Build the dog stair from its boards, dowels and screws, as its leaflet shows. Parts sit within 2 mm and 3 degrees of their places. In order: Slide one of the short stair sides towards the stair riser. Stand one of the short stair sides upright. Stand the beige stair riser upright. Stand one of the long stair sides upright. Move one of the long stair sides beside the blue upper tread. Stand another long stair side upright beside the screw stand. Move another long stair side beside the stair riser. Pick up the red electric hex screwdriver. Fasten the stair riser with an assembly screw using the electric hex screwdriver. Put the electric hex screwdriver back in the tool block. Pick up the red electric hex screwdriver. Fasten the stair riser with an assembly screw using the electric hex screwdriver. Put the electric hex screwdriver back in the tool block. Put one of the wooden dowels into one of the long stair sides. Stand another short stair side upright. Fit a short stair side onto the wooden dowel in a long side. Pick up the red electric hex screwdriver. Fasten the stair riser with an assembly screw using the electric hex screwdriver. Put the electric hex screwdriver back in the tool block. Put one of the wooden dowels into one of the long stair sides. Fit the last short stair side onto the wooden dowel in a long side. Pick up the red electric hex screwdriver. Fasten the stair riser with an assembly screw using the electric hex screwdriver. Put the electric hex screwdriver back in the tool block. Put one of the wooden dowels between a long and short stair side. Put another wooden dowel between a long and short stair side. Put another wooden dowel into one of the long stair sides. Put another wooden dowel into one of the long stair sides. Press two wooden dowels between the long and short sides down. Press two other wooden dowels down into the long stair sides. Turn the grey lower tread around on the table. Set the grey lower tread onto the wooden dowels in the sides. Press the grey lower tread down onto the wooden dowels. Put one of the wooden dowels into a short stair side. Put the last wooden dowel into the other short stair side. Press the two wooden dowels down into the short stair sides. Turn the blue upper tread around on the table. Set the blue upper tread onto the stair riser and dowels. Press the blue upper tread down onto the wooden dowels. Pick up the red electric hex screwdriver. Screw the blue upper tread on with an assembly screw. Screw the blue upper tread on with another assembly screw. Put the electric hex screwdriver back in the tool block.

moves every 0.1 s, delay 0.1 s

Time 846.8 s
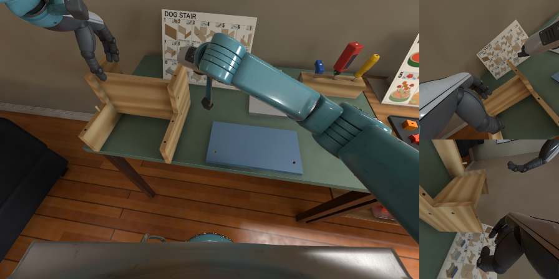C556 R497575366522571567415481549013t518527607i517567608m506544574e573566300 L445557341500600498500498400059t516491624i521417625m504417625e393548286

hold
hold
Rt500499501i500502503
Rt500492510i498511512
Rt500478517i497526517
Rt499468514i498533511
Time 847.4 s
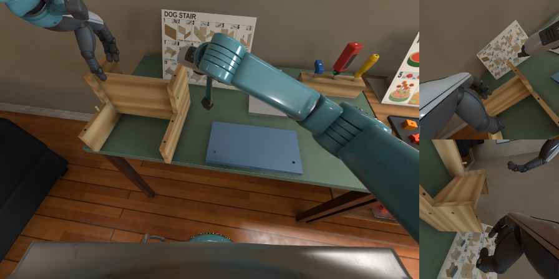C556 R497575366522571567415480549022t518522613i516574617m506544574e572566300 L445557341500600498500498400059t516491624i521417625m504417625e393548286

Rt499471506i500522503
Rt498483500i501512498
Rt498491499i501505499
hold
hold
hold
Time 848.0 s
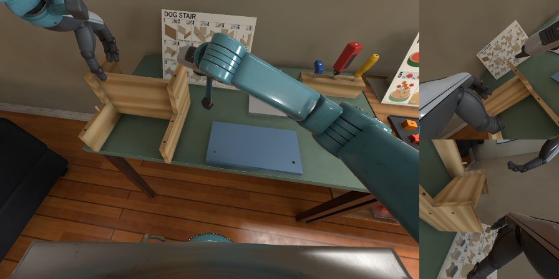C556 R497575366522571567415480549072t515488623i515606624m506544574e573566300 L445557341500600498500498400059t516491624i521417625m504417625e393548286

R514503498499505502500t500503501i500491502
R529506495499510505500t500509502i500485502
R541508494498513507500t500514501i500484501
R547509493498515507500t500513501i500488500
R550510492497517507500t500510500i500489500
